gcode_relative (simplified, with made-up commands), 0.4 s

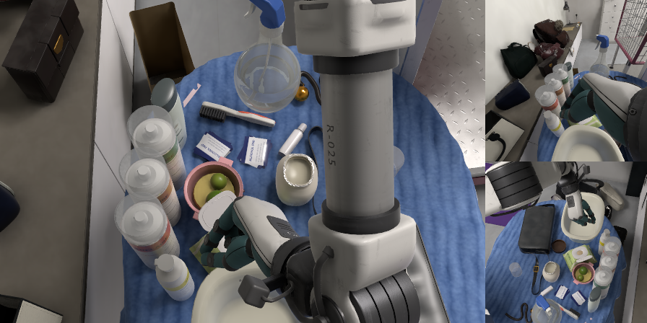R 642 -647 240, 4 -62 -78, -98 10 -14, 0, tips 15 40 125, 17 51 125, 6 44 69, -10 41 61. Camera 799 -630 880, -38 5 -92, 14 99 0

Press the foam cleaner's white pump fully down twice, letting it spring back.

G91 G1 X-0.1 Y-6.8 Z-0.8
